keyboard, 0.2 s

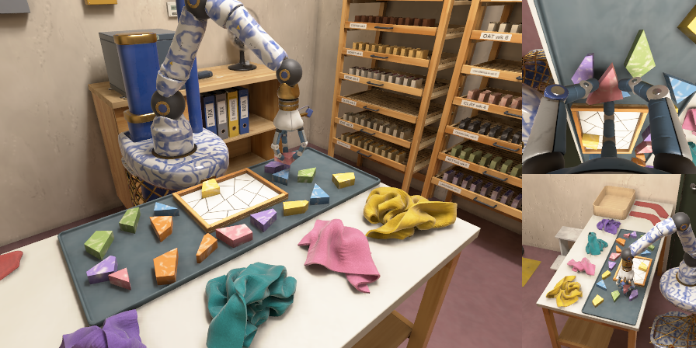R 82 448 958, 1 100 -1, 17 -1 -99, 33, tips 0 -25 146, 20 12 146, -21 12 146. Base. Camera 531, 0 48 88, 100 1 0

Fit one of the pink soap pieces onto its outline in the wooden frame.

> a49 s18 q9 x15
